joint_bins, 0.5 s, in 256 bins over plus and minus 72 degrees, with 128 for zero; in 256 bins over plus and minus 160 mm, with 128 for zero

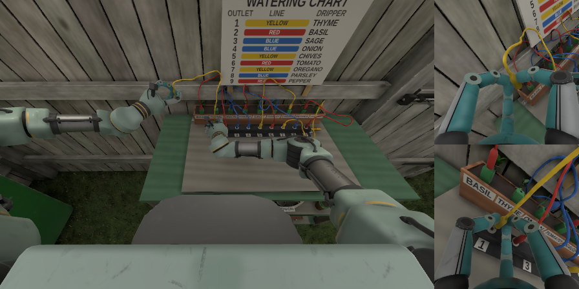R joints 60 14 -96 88 12 -85 -150, 655 5 86, 94 8 -34, 10 -99 4, 4, tips 0 -20 145, 4 2 147, -5 2 146. L joints 93 54 -119 112 -33 -40 -126, 637 179 290, 85 -52 -6, -52 -86 4, 8, tips 0 25 131, 5 1 132, -5 1 132. Torso joints 423. Base. Head 0 53. Camera 101 2 630, 60 0 -80, 0 -100 0

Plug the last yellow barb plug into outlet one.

127 126 127 124 125 131 130 81 128 128 128 128 128 128 128 128 128 128 128 128 128 128 128 128 30 128 128 128 128 128 128 128 128 128 128 128 128 128 128 128
